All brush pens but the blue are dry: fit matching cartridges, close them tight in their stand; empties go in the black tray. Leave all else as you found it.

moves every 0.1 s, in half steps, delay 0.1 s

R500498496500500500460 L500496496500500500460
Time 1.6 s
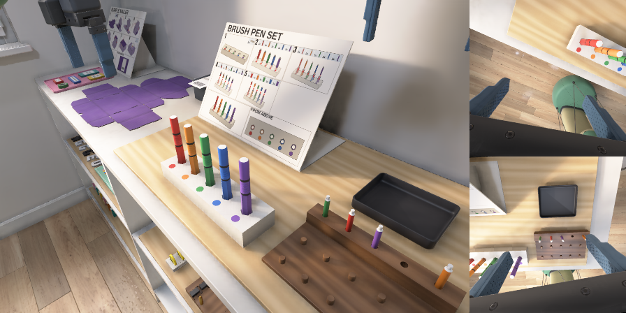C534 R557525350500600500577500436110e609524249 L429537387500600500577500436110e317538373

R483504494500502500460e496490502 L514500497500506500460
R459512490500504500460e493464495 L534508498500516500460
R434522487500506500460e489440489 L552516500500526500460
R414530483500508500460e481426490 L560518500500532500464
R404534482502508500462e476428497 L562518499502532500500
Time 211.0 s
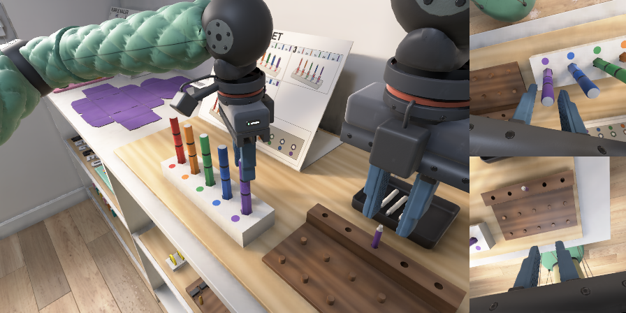C534 R534556302500600500564500423025e613495205 L498574345500600500475500597032e386539399

L500536498
L500520498
L500504496
hold
L500496498500500500481
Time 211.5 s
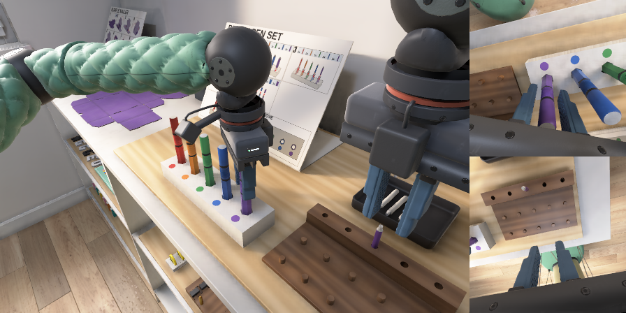C534 R534556302500600500564500423025e613495205 L498581345500600500475500597032e385541399

hold
L500498498
hold
hold
hold
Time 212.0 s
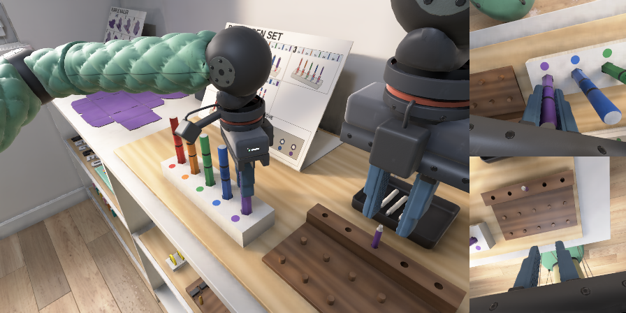C534 R534556302500600500564500423025e613495205 L498581345500600500475500597017e385541399

L500498498500500500494
L500498498500492500500
L500498498500454500500
L500498498500412500500
L500498498502392500500e500488500
L500498498502390500500
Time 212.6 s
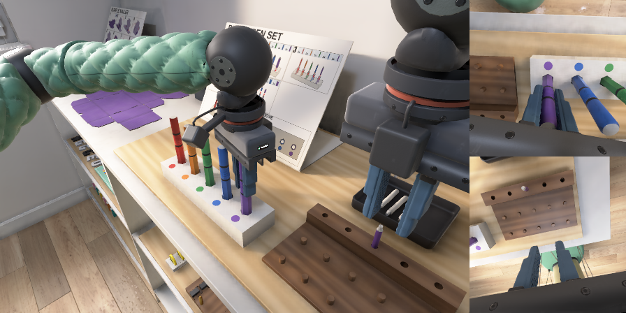C534 R534556302500600500564500423025e613495205 L498581345500600500435500576017e385540399

L500498498500390500500e502486498
L500498498500392500500
L500498498500392500500
L500498498502392500500e504490500
L500498498502392500500
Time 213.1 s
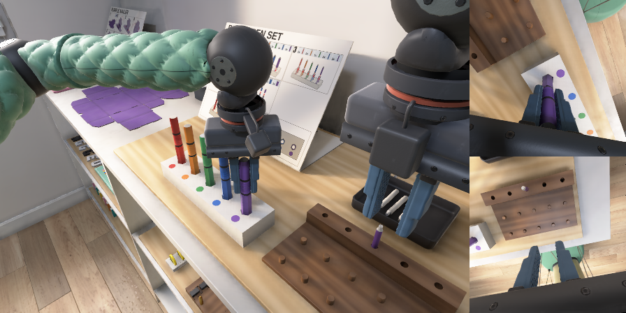C534 R534556302500600500564500423025e613496205 L498580345500600500402500481017e385535398

L500498498500392498500e500488498
L500498498500392498500
L500498498500390500500
L500498498500390500500e504488498
L500498498500390500500
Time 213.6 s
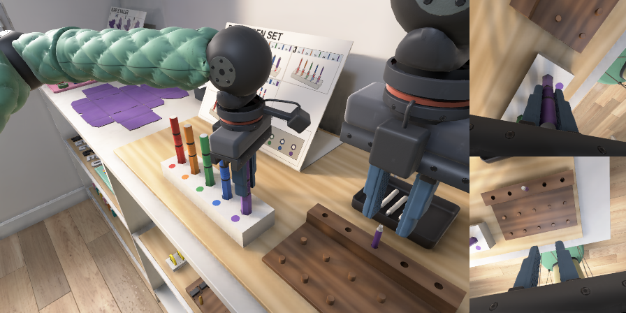C534 R534556302500600500564500423025e613495205 L498580345500600500477500403017e384531398

L500498498502390500500e504484498
L500498498502390500500
L500498498500392498500
L500498498500392498500e500488498
L500498498500392500500
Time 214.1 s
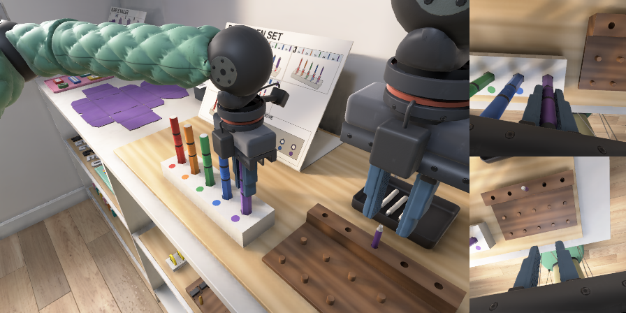C534 R534556302500600500564500423025e613495205 L498580345500600500566500425017e383526397

L500498498500392500500e502486498
L500498498502392500500
L500498498502390500500e504484498
L500498498500390498500
L500498498500398498514
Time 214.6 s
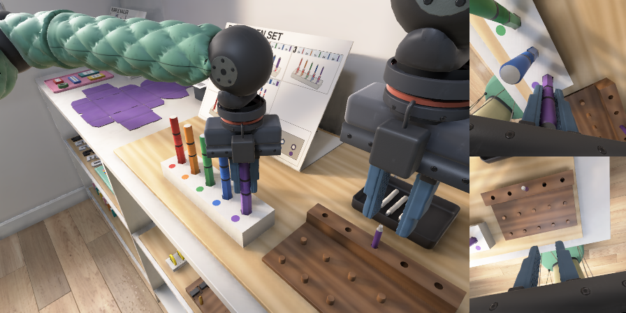C534 R534556302500600500564500423025e613495205 L498580345500600500598500518017e383521396

L500498498500436500509e504494500
L500498498
hold
hold
hold
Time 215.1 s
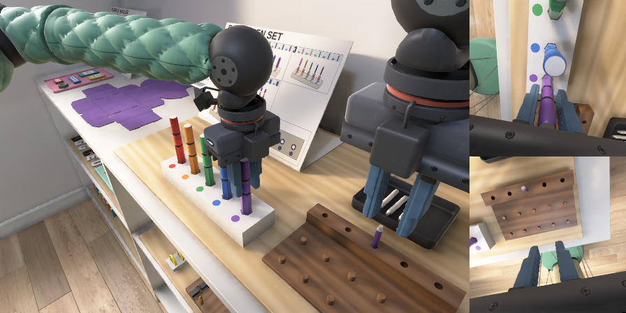C534 R534556302500600500564500423025e613495205 L498580345500600500584500554026e382520395

L498496498502506500500
L500498498500546500500
L500498498500588500500e507520505
L500498498500604500500
L500496498500608500500e507520505
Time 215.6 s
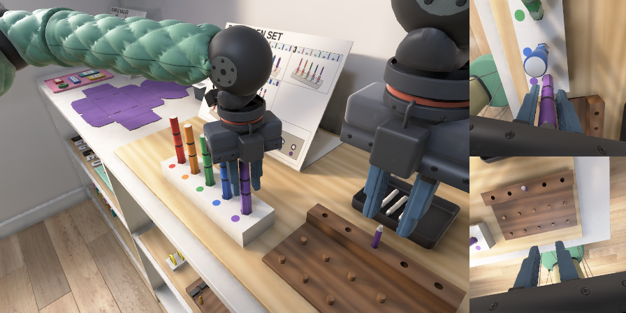C534 R534556302500600500564500423025e613495205 L498580345500600500600500502026e383523396

L500498498500610500500
L500498498500608500500
L500498498500608500500e507520505
L500498498500608500500
L500496498500610500500
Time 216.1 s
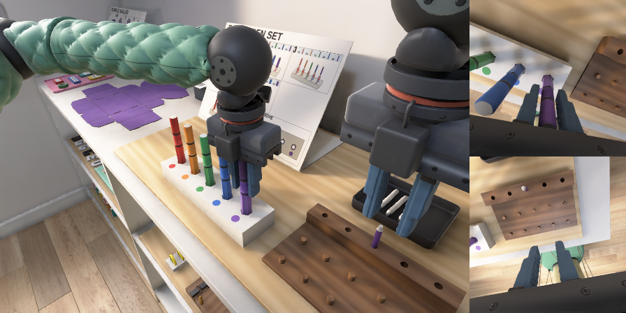C534 R534556302500600500564500423025e613495205 L498580345500600500552500414026e383528397

L498498498500610500500e508520503
L498498498502610500500
L500496496502610500500
L500498496500608500500e510520503
L500498498500608500500
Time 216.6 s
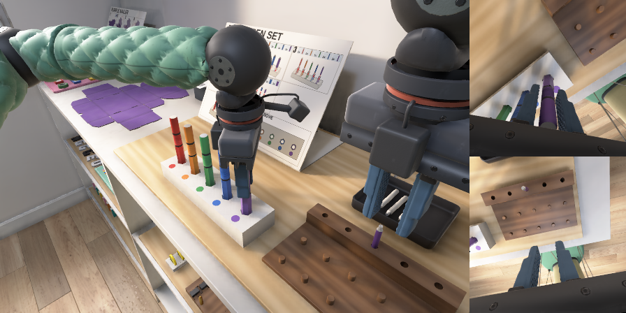C534 R534556302500600500564500423025e613495205 L498580345500600500461500408026e384532398

L500496500500612500500
L500498498500610502500e507518505
L500498498502610500500
L500498498502608500500
L498498496500608500500e508518501
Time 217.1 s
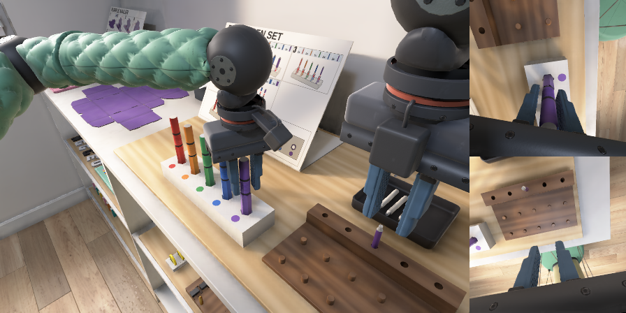C534 R534556302500600500564500423025e613495205 L498580345500600500401500488026e385537399

L500496498500610500500
L500496498500610500500
L500498498500610500500e510518501
L500498498500610500500
L498498498500602500500
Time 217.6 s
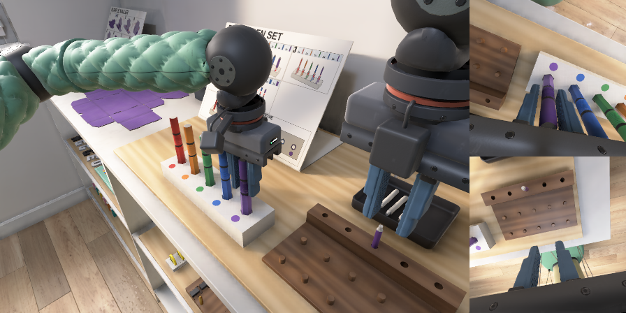C534 R534556302500600500564500423025e613496205 L498580345500600500440500580026e385541399

L498498498500564500500e504512502
hold
hold
L500498496500500500487
hold
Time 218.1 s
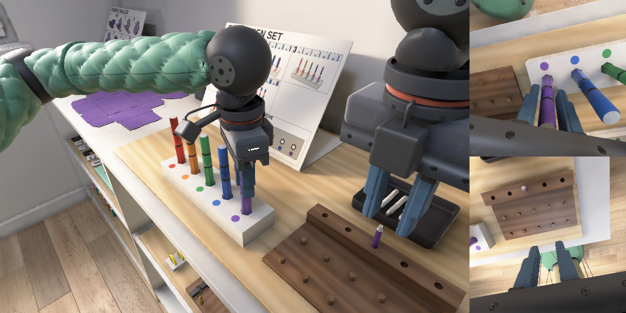C534 R534556302500600500564500423025e613495205 L497580345500600500474500597026e385542399

hold
hold
L500496498500492500500
L500496498502454500494
L500496498502412500500e502490500
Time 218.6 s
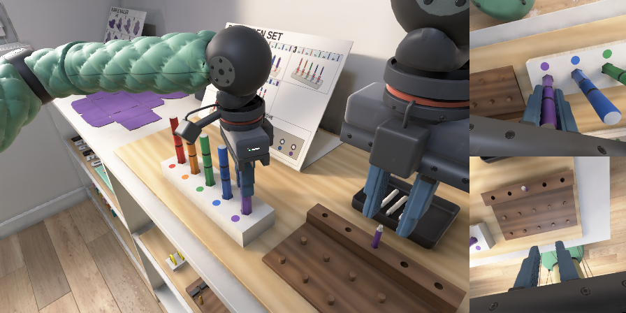C534 R534556302500600500564500423025e613495205 L497580345500600500460500592017e386541399

L500496498500394500500
L500496498500392500500
L500496498500392500500e500490500
L500496498500392500500
L500496498502388500500e504484498
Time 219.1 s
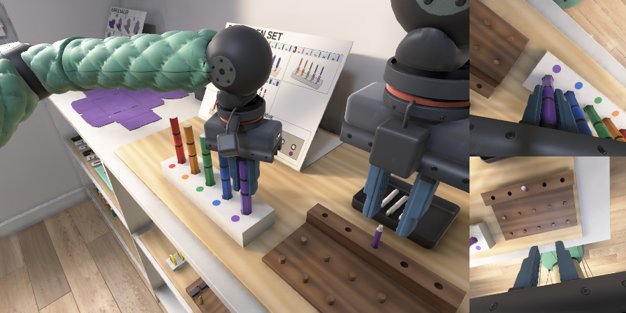C534 R534556302500600500564500423025e613495205 L498580345500600500401500512017e385537399

L500498498502392500500
L500496498500394500500
L500496498500392500500e502488500
L500496498500392500500
L500496498500388500500e502484498
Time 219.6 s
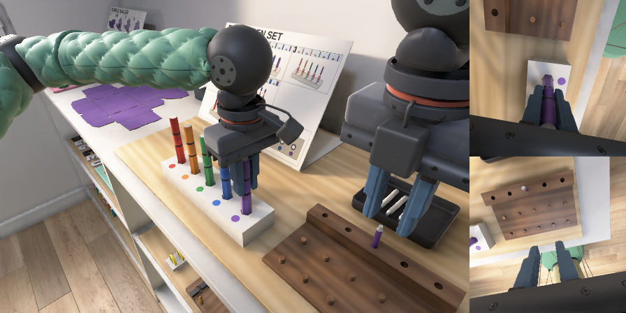C534 R534556302500600500564500423025e613495205 L498580345500600500431500427017e384533398

L498498498500392500500
L500498498502390500500
L500498498500390500500e504486498
L500496498500390500500
L498496498500392500500
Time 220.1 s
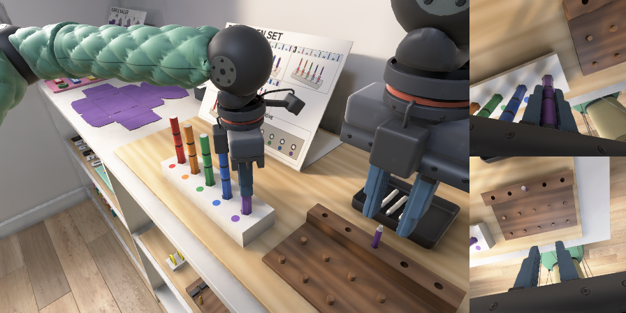C534 R534556302500600500564500423025e613495205 L498580345500600500529500404017e383528397

L498498498500390500500e502488498
L500498498500392500500
L500496498500390500500e504486498
L500496498500390500500
L500496498502390500500e504484498
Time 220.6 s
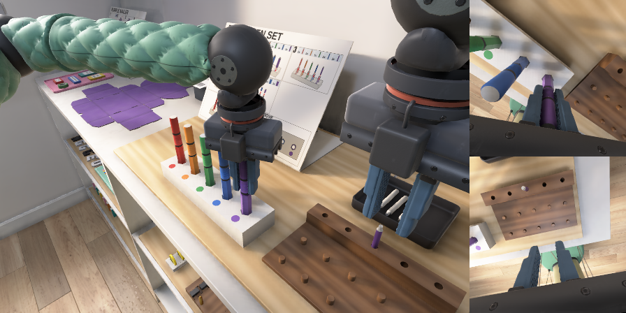C534 R534556302500600500564500423025e613495205 L498580345500600500599500487017e383523396

L500496498502390500500
L500496498500396498514e502484496
L500496498500438498509
hold
hold
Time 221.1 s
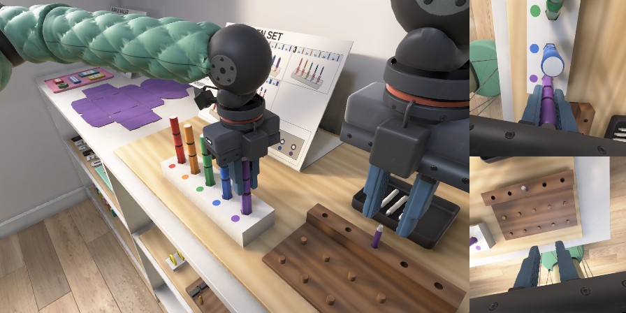C534 R534556302500600500564500423025e613495205 L498580345500600500584500554026e382519395

L500498498500500500500
hold
hold
L498496496502546500500
L498496498502594500500
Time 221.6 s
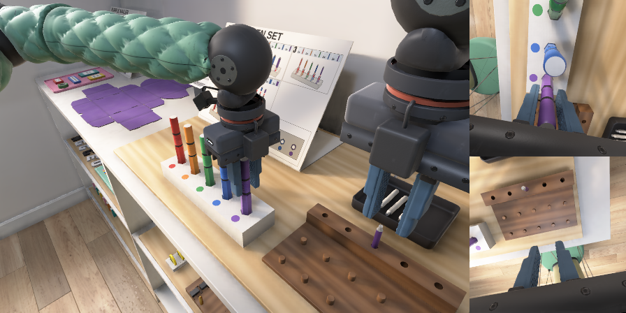C534 R534556302500600500564500423025e613495205 L497580345500600500595500533026e382520395

L500498498500610500500e509522505
L500498498500610500500
L500498498500610500500
L500498498500610502500e507522507
L500496498500608502500
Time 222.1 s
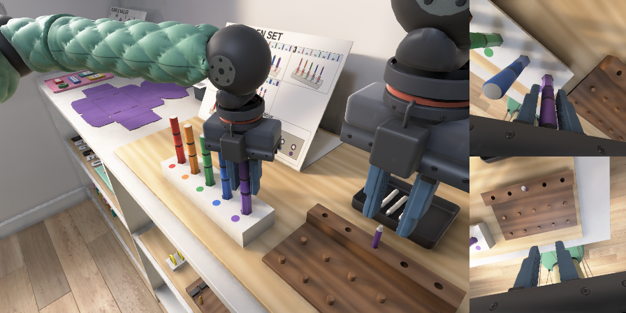C534 R534556302500600500564500423025e613495205 L498580345500600500575500434026e383526397

L500498498500608500500
L500498498500610500500e507522505
L498498498500610500500
L500498496500608500500e508516503
L500498498500610500500
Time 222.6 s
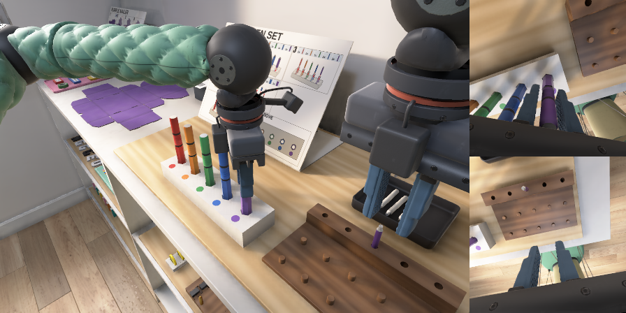C534 R534556302500600500564500423025e613495205 L497580345500600500492500400026e383530398

L500496498502610500500
L500498498502610500500e510520503
L500498498500608500500
L500498498500608500500
L500496498500608500500e508518503
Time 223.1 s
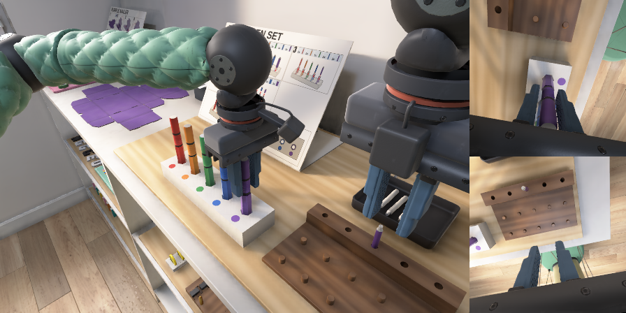C534 R534556302500600500564500423025e613496204 L498580345500600500406500467026e384536398

L500496498500608500500
L500498498500612500500
L498500496502612500500e510518501
L498498498502608500500
L500496498500610500500
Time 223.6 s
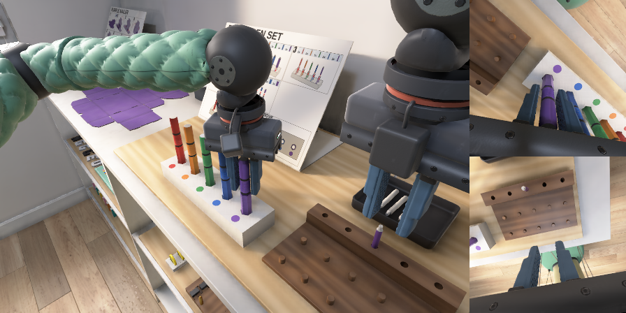C534 R534556302500600500564500423025e613496205 L498580345500600500425500566026e385539399

L500496498500610500500e510518501
L500498498500600500500
L500496498500562500500
hold
hold
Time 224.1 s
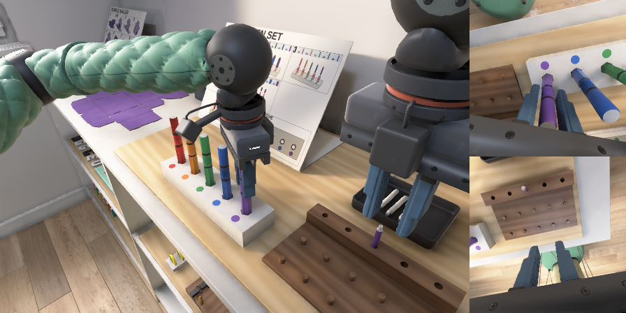C534 R534556302500600500564500423025e613496204 L498580345500600500474500597026e386542399

L498498498500500500487
hold
hold
hold
L500498498500492500500
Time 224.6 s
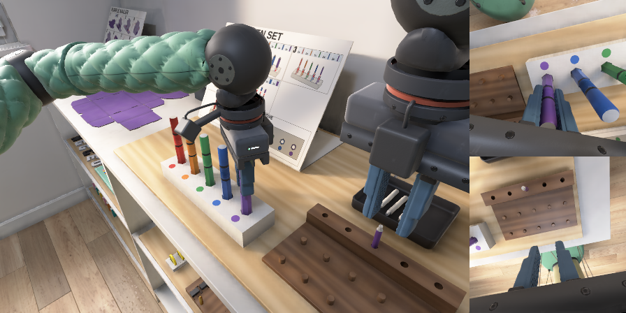C534 R534556302500600500564500423025e613496204 L498580345500600500474500596017e385542399

L500498498500454500494e504494500
L500498498502412500500
L500498496502394500500
L500498498500390500500e504488498
L500498498500390500500
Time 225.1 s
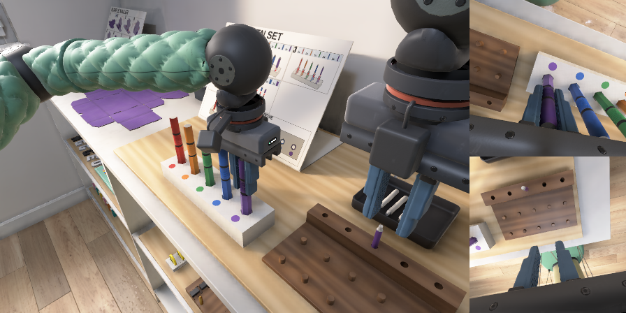C534 R534556302500600500564500423025e613496205 L498580345500600500409500542017e385539399

L500498498500392500500
L500498498500392500500e500490500
L500498498500392500500
L500498498502392500500e500486500
L500498498502392500500
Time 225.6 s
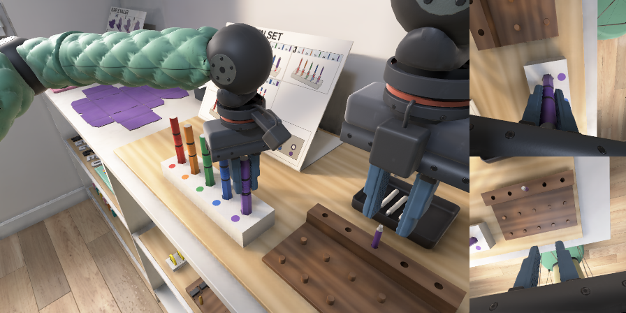C534 R534556302500600500564500423025e613495205 L498580345500600500412500453017e384534398

L500498498500390500500e502486498
L500498498500390498500
L500498498502392500500
L500498498500392500500e504486498
L500498498500390500500
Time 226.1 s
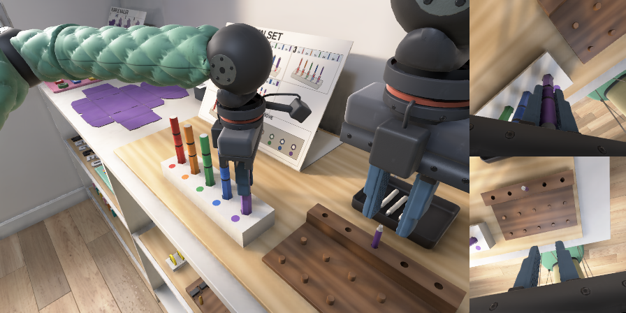C534 R534556302500600500564500423025e613495205 L498580345500600500508500400017e384530397

L500498498502392498500
L500498498502390500500e502490500
L500498498500390500500
L500498498500390500500e502484498
L500498498500388498500
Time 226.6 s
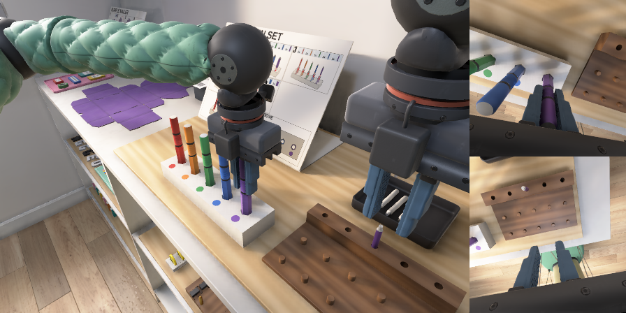C534 R534556302500600500564500423025e613495205 L498580345500600500586500448017e383525397

L500498498500392498500
L500498498500394500500e506482495
L500498498500390500500
L500498498502398500514
L500498498502438500509
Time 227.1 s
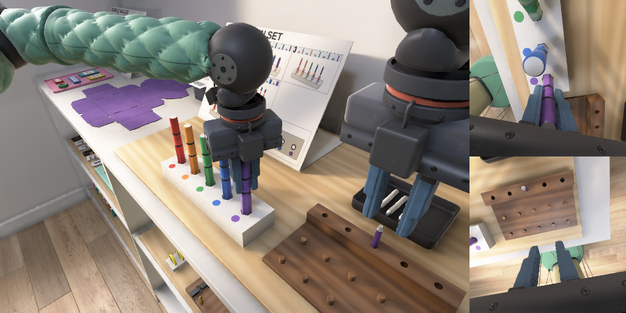C534 R534556302500600500564500423025e613495205 L498580345500600500589500546017e383520395

hold
hold
L498496498500508498500
L498496498500546500500e502510504
L498498498500588500500
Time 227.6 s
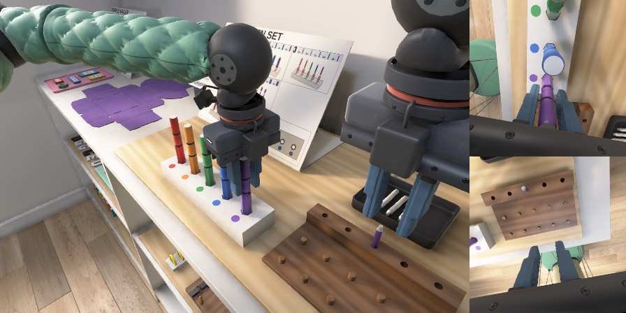C534 R534556302500600500564500423025e613495205 L497580345500600500591500541026e382520395

L500498496500608500500e509522505
L500498498500608500500
L502496498500608500500
L500498498500610500500e509522505
L500498498500608500500
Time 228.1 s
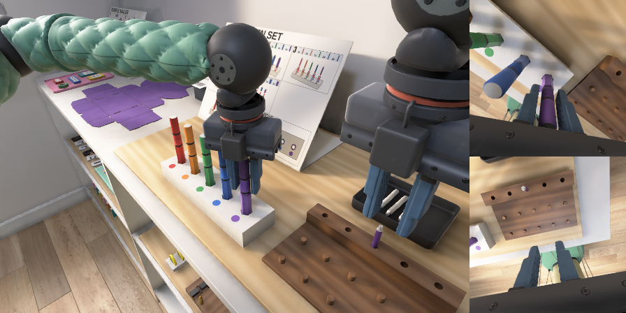C534 R534556302500600500564500423025e613495205 L498580345500600500582500442026e383526397

L500498498500610500500
L500496498502608500500e507520505
L498498498502606500500
L500498496500610502500e509518505
L500498498500608502500
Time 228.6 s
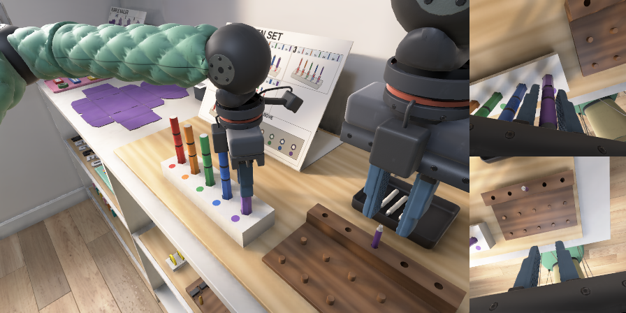C534 R534556302500600500564500423025e613495205 L498580345500600500480500402026e384530398

L500496498500608500500
L500498498500610500500e508518503
L500498498500608500500
L500496498500608500500
L498498498500610500500e504520504
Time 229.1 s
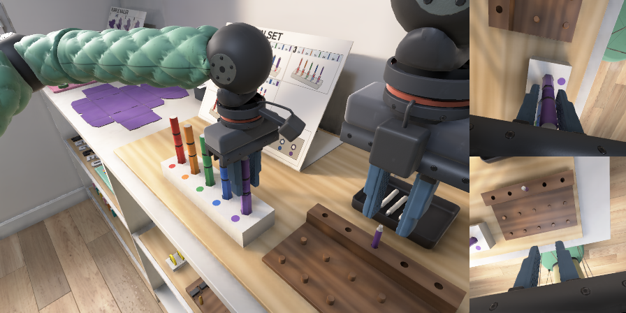C534 R534556302500600500564500423025e613495205 L498580345500600500409500458026e384535398

L498498498502608500500
L500498496502610500500
L500498496500608500500e506522503
L500498498500612500500
L500496498500610500500e508514501
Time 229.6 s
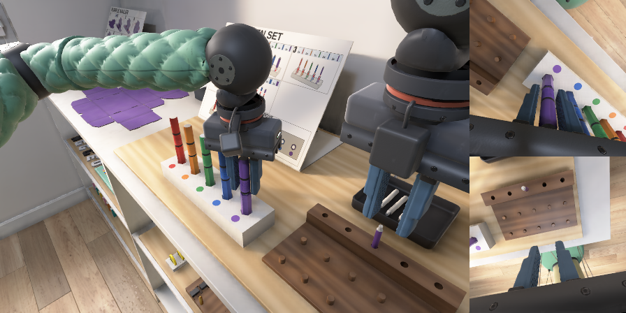C534 R534556302500600500564500423025e613496205 L498580345500600500418500557026e385540399

L500496498500610500500
L500496498500600500500
L500498498500562500500
L500498498500522500500
L498498498
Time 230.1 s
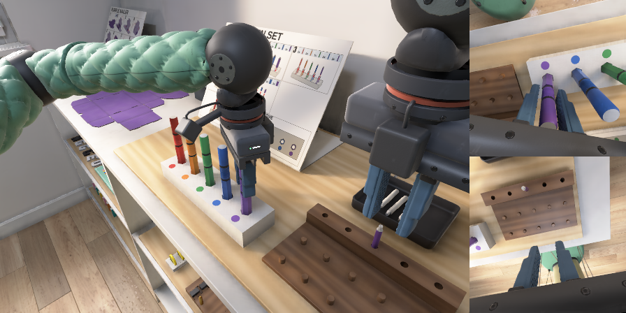C534 R534556302500600500564500423025e613495205 L498580345500600500475500597026e386542399

L498498498500500500487
hold
hold
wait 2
L500496498502500500495
hold
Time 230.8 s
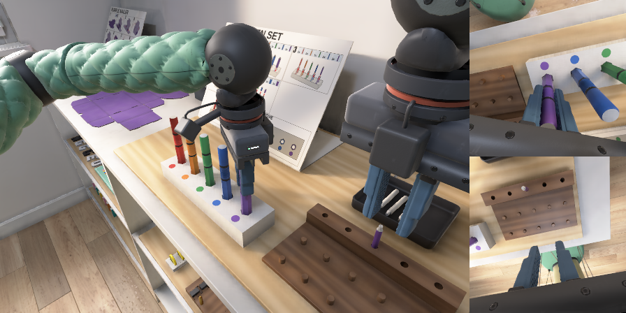C534 R534556302500600500564500423025e613495205 L497580345500600500475500597017e386542399

hold
L500498498500452500500e502494500
L500498498500406500500
L500496498500392500500e498488500
L500496498500392500500
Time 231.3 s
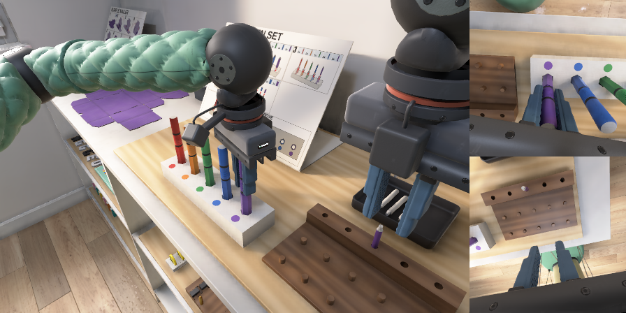C534 R534556302500600500564500423025e613495205 L498580345500600500427500568017e385540399

L500496498502392500500
L500498498502390500500e500488500
L500498498500390500500
L500496498500392500500e502486498
L500496498502392500500
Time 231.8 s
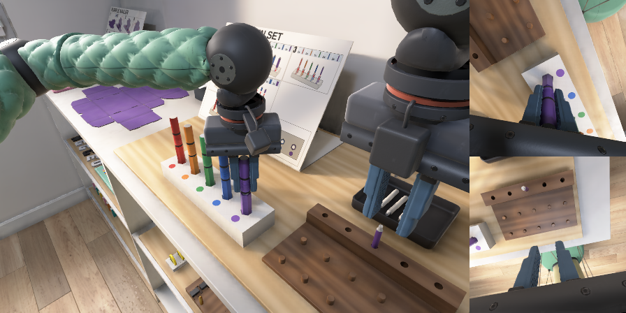C534 R534556302500600500564500423025e613495205 L498580345500600500402500482017e384535398

L500496498502390500500
L500496498500390500500e500490500
L500496498500388498500
L500496498502390500500e502488500
L500496498500390500500e502484498
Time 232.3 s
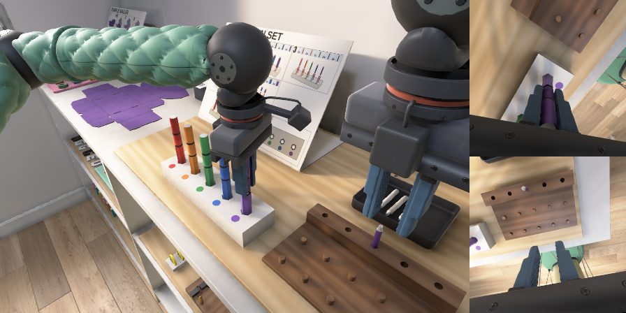C534 R534556302500600500564500423025e613495205 L498580345500600500477500403017e384531398

L500496498500392500500
L500496498500392500500e502486498
L500496498500392500500
L498496498502390500500
L498498498502390500500e502486498
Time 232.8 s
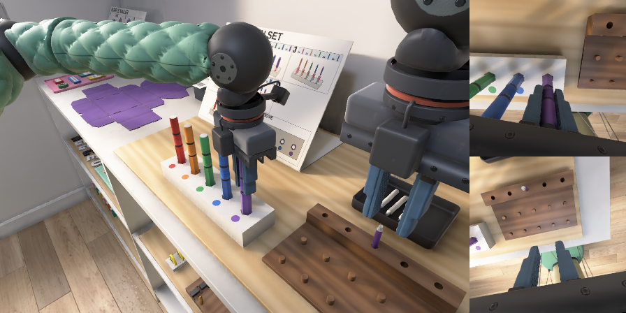C534 R534556302500600500564500423025e613495205 L498580345500600500573500432017e383526397

L500498498500392500500
L500496498500390500500e504484498
L500496498500390500500
L500498498500390500500e502486498
L500496498502400500500
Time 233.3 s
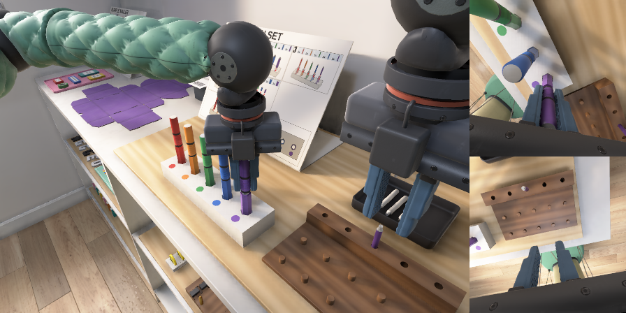C534 R534556302500600500564500423025e613495205 L498580345500600500596501528017e383521396

L500484498502436500500
L498472496500478498500
L498468498
L498470498500500500500
L500482498
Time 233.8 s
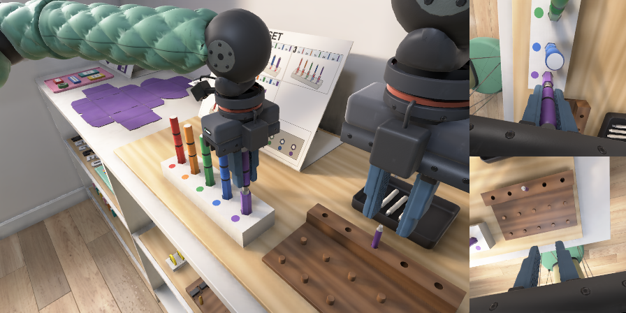C534 R534556302500600500564500423025e613495205 L497574345500600500584500554017e382517395

hold
L500496498
Le506496499
hold
hold
